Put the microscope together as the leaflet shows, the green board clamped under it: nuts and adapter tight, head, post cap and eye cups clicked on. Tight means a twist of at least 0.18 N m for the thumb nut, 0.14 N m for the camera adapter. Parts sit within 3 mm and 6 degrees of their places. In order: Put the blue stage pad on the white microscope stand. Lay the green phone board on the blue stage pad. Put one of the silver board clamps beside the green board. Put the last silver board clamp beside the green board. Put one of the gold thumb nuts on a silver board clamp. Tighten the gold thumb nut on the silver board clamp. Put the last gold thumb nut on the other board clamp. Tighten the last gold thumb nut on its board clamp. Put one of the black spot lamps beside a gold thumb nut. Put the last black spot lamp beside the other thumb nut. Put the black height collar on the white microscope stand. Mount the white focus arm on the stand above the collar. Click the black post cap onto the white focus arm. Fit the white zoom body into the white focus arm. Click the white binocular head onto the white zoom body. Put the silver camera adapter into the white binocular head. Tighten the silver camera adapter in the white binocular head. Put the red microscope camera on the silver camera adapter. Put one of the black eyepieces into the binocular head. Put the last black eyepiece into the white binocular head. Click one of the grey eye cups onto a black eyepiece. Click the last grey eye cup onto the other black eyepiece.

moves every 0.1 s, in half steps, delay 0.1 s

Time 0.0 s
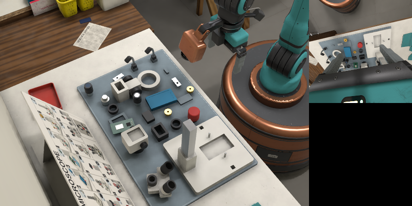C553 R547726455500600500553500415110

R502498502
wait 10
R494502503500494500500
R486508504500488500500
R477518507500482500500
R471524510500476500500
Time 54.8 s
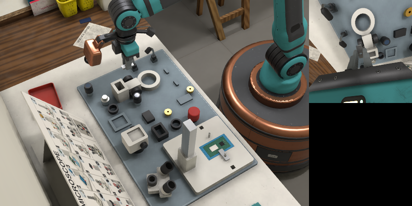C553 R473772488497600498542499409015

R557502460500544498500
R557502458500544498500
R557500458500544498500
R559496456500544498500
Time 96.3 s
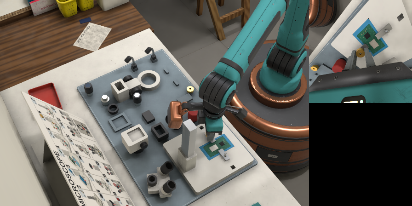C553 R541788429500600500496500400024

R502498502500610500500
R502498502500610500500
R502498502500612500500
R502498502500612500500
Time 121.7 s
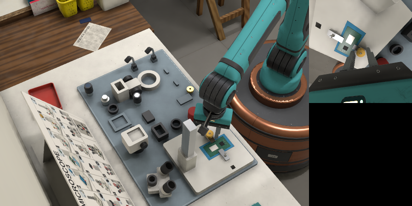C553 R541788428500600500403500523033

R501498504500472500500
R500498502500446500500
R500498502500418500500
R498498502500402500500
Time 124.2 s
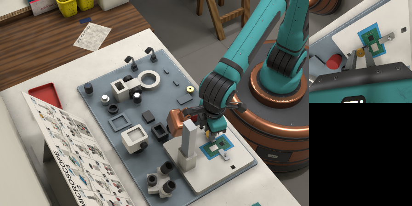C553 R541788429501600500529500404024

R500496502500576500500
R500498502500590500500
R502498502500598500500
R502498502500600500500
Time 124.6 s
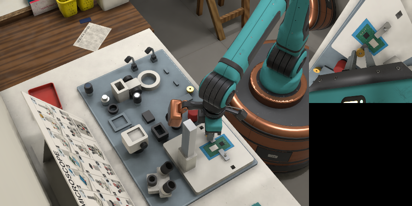C553 R541788429501600500491500400024

R502498502500602500500
R502496502500598500500
R500496502500584500500
R500496502500564500500
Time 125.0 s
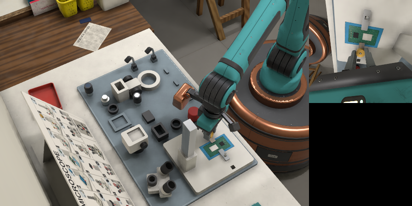C553 R541788428500600500435500424024

R500496502500538500500
hold
hold
hold
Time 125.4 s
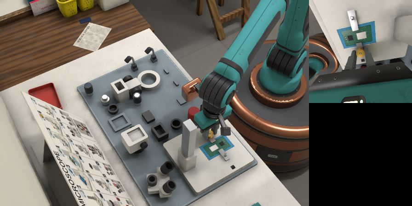C553 R541788428500600500415500447024

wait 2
R500496502500530500500
R500496502500554500500
R500496502500552500500
R500496502500528500500
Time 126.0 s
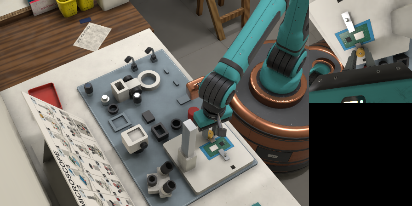C553 R541788428500600499407500464024

hold
hold
hold
R500496502500528500500
R500496502500552500500
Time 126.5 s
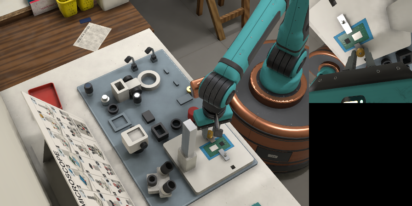C553 R541788428500600500404500471024

R500494502500552500500
hold
hold
hold
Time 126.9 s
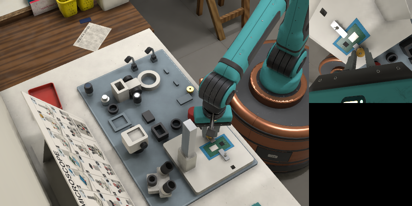C553 R541788428500600500400500496024

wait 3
R500492502
hold
hold
R500492502500530500500
R500492502500554500500
R500492502500552500500
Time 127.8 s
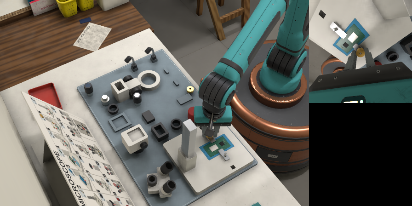C553 R541788428500600500400500505024

hold
hold
hold
R500492502500500500515
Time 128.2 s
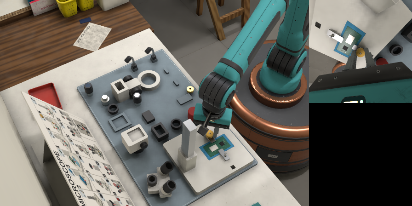C553 R541788428500600500402500522024

R500492502500500500508
R500494502
hold
R500498502500496500500
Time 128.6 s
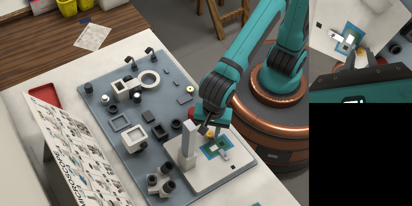C553 R541787428500600500402500522032

R501498504500474500500
R502498504500448500500
R502498504500420500500
R502498502500402500500
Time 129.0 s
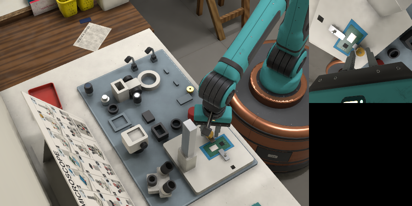C553 R541787428500600500400500503032

R500498502500392500500
R500498502500390500500
R500498502498390500500
R501498504498390500500
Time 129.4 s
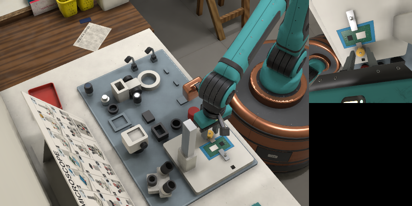C553 R541787428501600500418501442032

R501498504498390500500
R501498504500390500500
R502496502500390500500
R502496502500392500500
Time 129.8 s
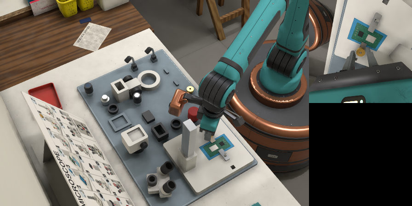C553 R541787429501600500473501404032

R502496502498408500500
R500498502498430500500
R500498502498460500500
hold
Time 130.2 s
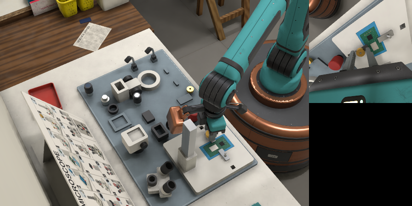C553 R541787429501600500526500403032

hold
hold
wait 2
R500500502
hold
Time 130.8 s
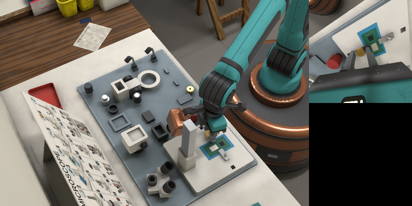C553 R541787429501600500529500404032

R502500502
hold
hold
R500498502
R500500502500500500467
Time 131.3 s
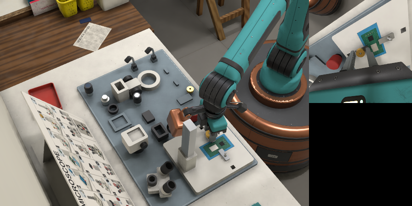C553 R541788429501600500529500404032

hold
hold
hold
R500500502500506500500
R500500502500538500500
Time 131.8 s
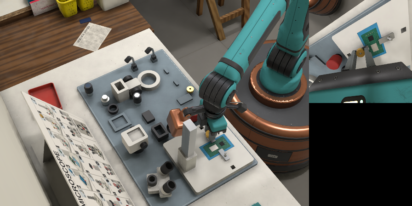C553 R541788429501600500529500404024

R500500500500568500500
R500502502500564500500
R500502502500538500500
hold
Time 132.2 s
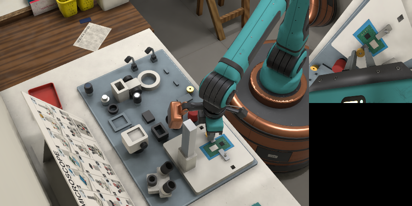C553 R541788429501600500500500400024

hold
hold
R500500502500528500500
R500500502500550500500
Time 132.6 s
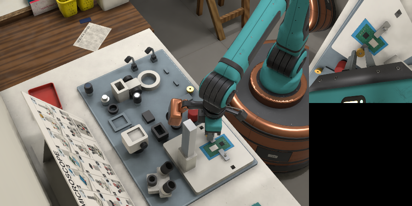C553 R541788429501600500495500400024

R500500502500548500500
R500500502500526500500
hold
hold
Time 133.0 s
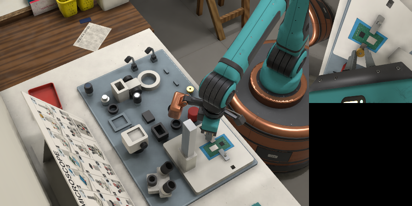C553 R541788429501600500472500404023

hold
R500500502500528500500
R500500502500550500500
R500500502500550500500
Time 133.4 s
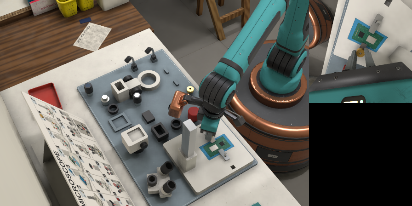C553 R541788429501600500464500407023

hold
hold
hold
hold
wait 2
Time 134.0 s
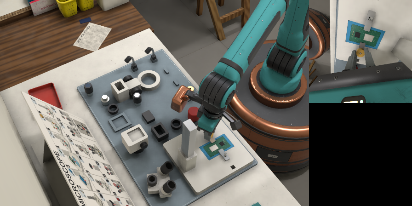C553 R541788428501600500449500414023

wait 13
R500500502500530500500
R500500502500554500500
R500500502500552500500
R500500502500530500500
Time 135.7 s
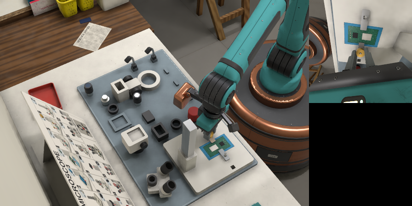C553 R541788428501600500434500425023

hold
hold
hold
hold
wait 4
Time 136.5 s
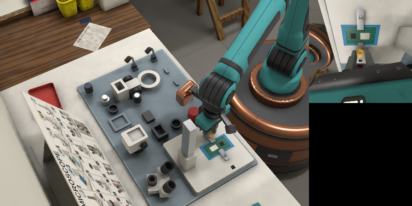C553 R541788428501600500429500430023

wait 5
R500500502500500500515
R500500502500500500513
hold
hold
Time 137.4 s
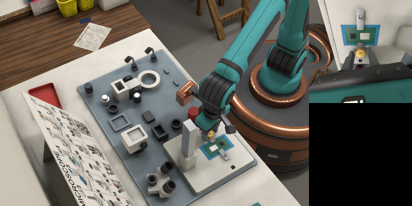C553 R541788428501600500429500430036

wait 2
R502482502
R502468504
R501446506500498500500
R499440508500494500500
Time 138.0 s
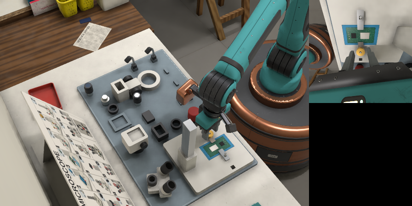C553 R541785429501600500428500430036

R496450515500482500500
R497470523500470500500
R494488531500462500500
R494496535500458500500
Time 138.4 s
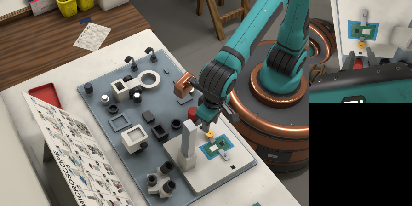C553 R540778431501600500437500422036

R493500537500458500500
R493500537500456500500
R493500537500456500500
R493500537500456500500
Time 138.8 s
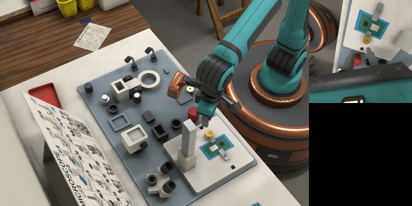C553 R539778437501600500460501408036

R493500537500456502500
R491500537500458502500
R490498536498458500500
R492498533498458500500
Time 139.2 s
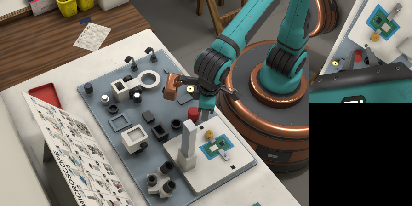C553 R537779443500600501485501401036

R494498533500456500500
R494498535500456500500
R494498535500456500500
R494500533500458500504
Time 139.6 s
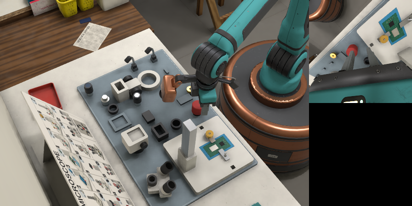C553 R536779449501600500512500401036

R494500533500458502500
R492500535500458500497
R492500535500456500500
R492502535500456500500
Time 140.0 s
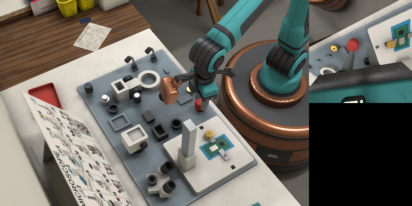C553 R535779455500600500538500407037

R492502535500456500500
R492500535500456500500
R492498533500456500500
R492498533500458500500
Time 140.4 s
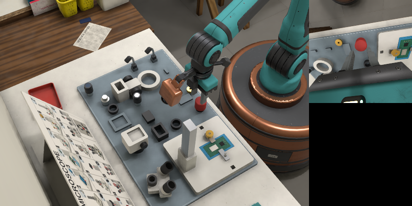C553 R533780461501600500561500421037

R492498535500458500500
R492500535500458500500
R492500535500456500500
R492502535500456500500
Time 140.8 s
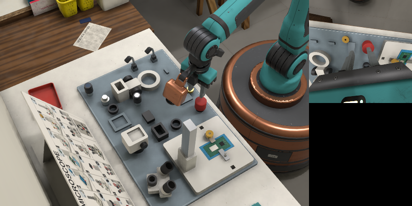C553 R531780466500600500580500440037

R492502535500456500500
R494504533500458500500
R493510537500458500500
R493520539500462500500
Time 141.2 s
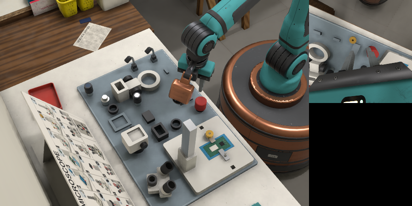C553 R530781472500600500593500463037

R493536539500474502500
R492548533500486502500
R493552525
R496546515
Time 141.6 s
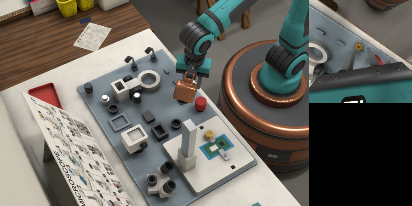C553 R528787479500600500598500478037

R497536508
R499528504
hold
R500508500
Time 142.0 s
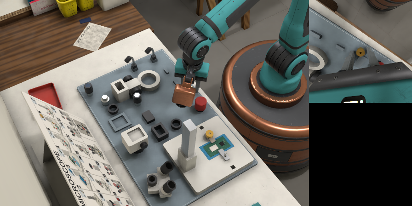C553 R527794480500600501598500478037

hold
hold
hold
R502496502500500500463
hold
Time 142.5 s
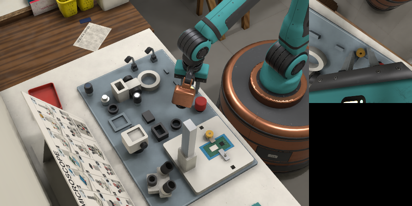C553 R527795480500600501598500478037

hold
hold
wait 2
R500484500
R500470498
